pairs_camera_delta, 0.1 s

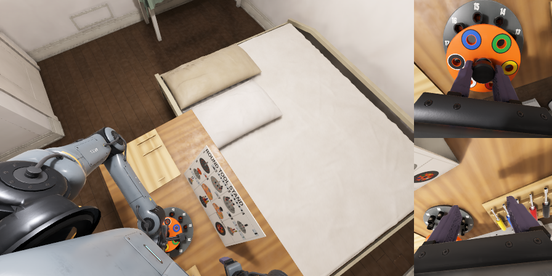R 77 528 699, -24 41 88, 27 90 -35, 80. L -182 419 772, 0 36 93, -7 93 -36, 37. Base. Camera 1014, 0 -36 -93

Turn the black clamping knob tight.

R: position x=+0 y=+0 z=+0 | L: position x=+1 y=+1 z=+0 rotation rx=+0.0 ry=+10.4 rz=+25.4 grip=-2 | base forward=+0 left=+0 turn_left=+0.0
